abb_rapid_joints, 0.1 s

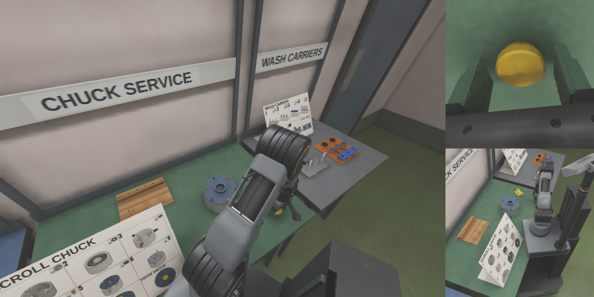R joints 101 41 114 -1 26 -72, -16 -401 29, 0 1 -100, 46 89 0, 66. Torso joints 578. Base. Head -59 41. Camera -17 94 765, 39 -65 -65, -86 -51 0
MoveAbsJ [100.5,41.0,113.6,-0.8,25.8,-72.3], vmax, fine, tool0;
g_MoveTo 65.7;
Set_torso [578.5];
Set_base [0.0,0.0,0.0];
Set_head [-59.3,40.8];

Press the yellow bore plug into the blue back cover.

MoveAbsJ [100.5,41.0,113.6,-0.7,25.6,-72.4], vmax, fine, tool0;
